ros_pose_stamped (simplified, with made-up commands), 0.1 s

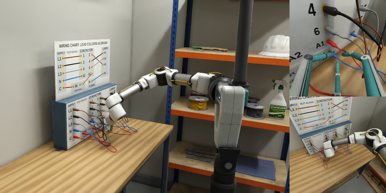R 681 -465 903, 40 -76 -52, -90 -22 -37, 32, tips 0 -23 200, 19 11 200, -19 11 200. Base. Camera 269 1229 1525, 10 -97 -24, -99 -11 5
pose: {position: {x: 0.6814, y: -0.4649, z: 0.9032}, orientation: {x: 0.628, y: -0.605, z: 0.465, w: 0.154}}
gripper: {position: 0.0317}
thumb: {thumb_x: 0.0000, thumb_y: -0.0227, thumb_z: 0.2000}
index: {index_x: 0.0194, index_y: 0.0111, index_z: 0.1998}
middle: {middle_x: -0.0189, middle_y: 0.0108, middle_z: 0.1998}
base: {forward: 0.0000, left: 0.0000, turn_left: 0.000}

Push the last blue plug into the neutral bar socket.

pose: {position: {x: 0.6817, y: -0.4641, z: 0.9019}, orientation: {x: 0.627, y: -0.606, z: 0.465, w: 0.154}}
gripper: {position: 0.0303}
thumb: {thumb_x: 0.0000, thumb_y: -0.0215, thumb_z: 0.1998}
index: {index_x: 0.0190, index_y: 0.0106, index_z: 0.1995}
middle: {middle_x: -0.0186, middle_y: 0.0107, middle_z: 0.1998}
base: {forward: 0.0001, left: 0.0000, turn_left: 0.000}
